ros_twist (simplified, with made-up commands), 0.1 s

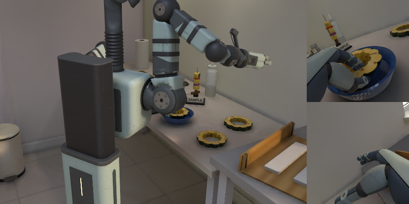R 356 -419 438, 92 31 -25, 29 -95 -13, 81, tips 13 -11 103, 20 89 104, 5 90 105, -8 33 56. L 521 5 42, 22 -56 -80, -95 8 -31, 17, tips 14 -26 104, 20 -54 105, 5 -55 105, -9 -36 47. Base. Camera -884 -718 747, 80 47 -37, 51 -86 1

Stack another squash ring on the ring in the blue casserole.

right_twist: {linear: {x: 0.000, y: 0.000, z: 0.000}, angular: {x: 0.00, y: 0.00, z: 0.00}}
right_gripper: {position: 0.081}
right_thumb: {thumb_x: 0.000, thumb_y: 0.000, thumb_z: 0.000}
right_index: {index_x: 0.000, index_y: 0.000, index_z: 0.000}
right_middle: {middle_x: 0.000, middle_y: 0.000, middle_z: 0.000}
right_ring: {ring_x: 0.000, ring_y: 0.000, ring_z: 0.000}
left_twist: {linear: {x: 0.000, y: 0.000, z: 0.000}, angular: {x: 0.00, y: 0.00, z: 0.00}}
left_gripper: {position: 0.021}
left_thumb: {thumb_x: 0.004, thumb_y: 0.011, thumb_z: 0.003}
left_index: {index_x: 0.000, index_y: -0.012, index_z: 0.004}
left_middle: {middle_x: 0.001, middle_y: -0.012, middle_z: 0.005}
left_ring: {ring_x: 0.000, ring_y: 0.000, ring_z: 0.000}
cmd_vel: {linear: {x: 0.000, y: 0.000}, angular: {z: 0.00}}
